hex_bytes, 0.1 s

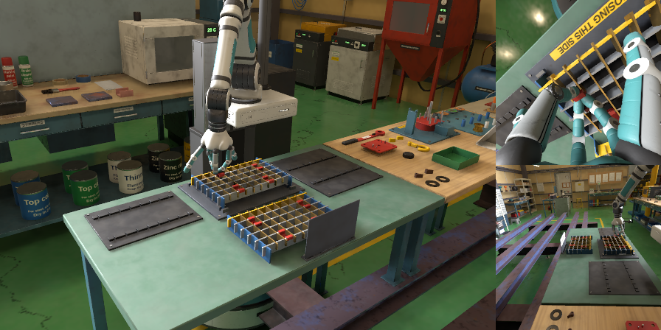R -92 621 1337, -4 100 7, 58 8 -81, 9, tips 0 -11 147, 98 -32 140, 8 11 147, -7 11 147, -97 -32 141. Base. Camera 703, 1 41 91, 100 -3 0

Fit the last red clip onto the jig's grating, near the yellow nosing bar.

7D27E882A800800800FFF800800800800800800800800800800800800800800800800800800
